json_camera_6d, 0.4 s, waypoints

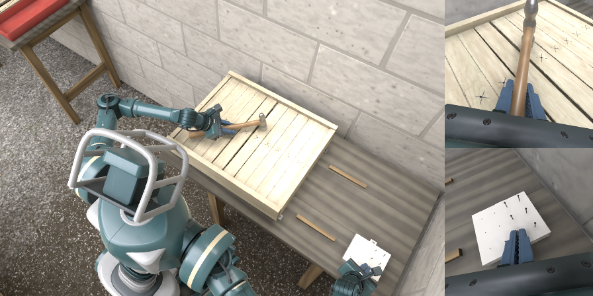R 488 410 1181, 60 -5 80, 62 66 -43, 3. L 38 -76 1368, 77 15 62, 12 92 -37, 21. Base. Camera 1287, -5 -51 -86
{"right": {"position": [0.488, 0.410, 1.181], "rotation": [0.507, -0.749, -0.428, 0.617, 0.661, -0.426], "gripper": 0.003}, "left": {"position": [0.038, -0.076, 1.368], "rotation": [0.628, -0.364, -0.688, 0.123, 0.919, -0.374], "gripper": 0.021}, "base": [0.000, 0.000, 0.000]}

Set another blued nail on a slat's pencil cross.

{"right": {"position": [0.488, 0.410, 1.181], "rotation": [0.508, -0.748, -0.427, 0.617, 0.662, -0.426], "gripper": 0.005}, "left": {"position": [0.037, -0.085, 1.351], "rotation": [0.627, -0.363, -0.689, 0.119, 0.919, -0.376], "gripper": 0.000}, "base": [0.000, 0.000, 0.000]}
